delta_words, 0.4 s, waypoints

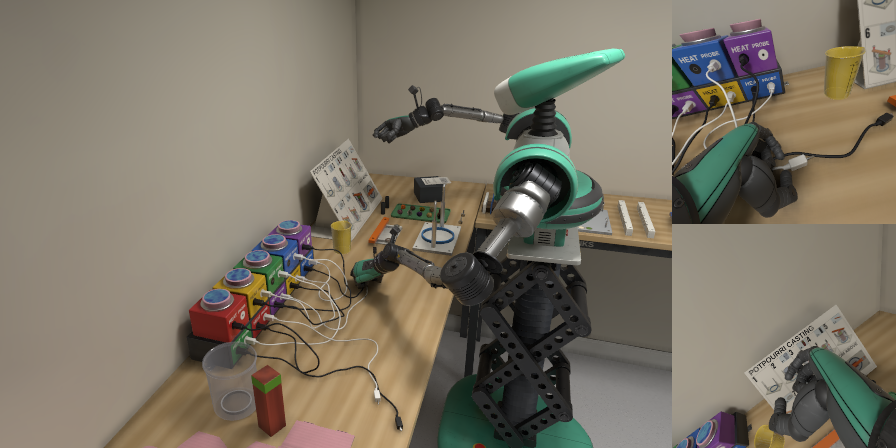R 129 533 1803, -72 47 -50, -49 16 86, 16, tips 17 25 107, 17 69 108, 7 44 74, -10 40 66, -21 39 60. L 69 897 1436, 10 89 44, 97 1 -24, 8, tips 17 -30 106, 18 -62 106, 7 -43 74, -10 -40 66, -21 -39 60. Base. Camera 895, -2 43 90, 100 4 0

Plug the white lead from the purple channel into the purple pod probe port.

R left 1 down 1 away 1 open 1t500500500i500500500m500500500r500500500l500500500 L right 2 down 7 away 1 tipaway 0 close 2t500496500i499499502m500499501r500500500l500499500 B500500500
